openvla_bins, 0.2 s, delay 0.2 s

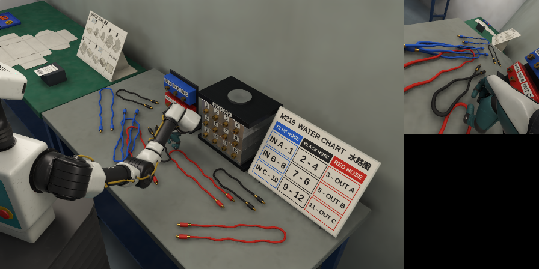R -133 49 1707, -5 79 62, -61 -51 61, 7, tips 18 31 105, 18 62 106, 6 43 73, -10 40 65, -21 39 59. Base. Camera 2010, 1 -77 -64

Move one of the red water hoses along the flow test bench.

128 134 134 128 128 128 24 128 128 128 128 128 128 128 128 128 128 128 128 128 128 128 128 128 128
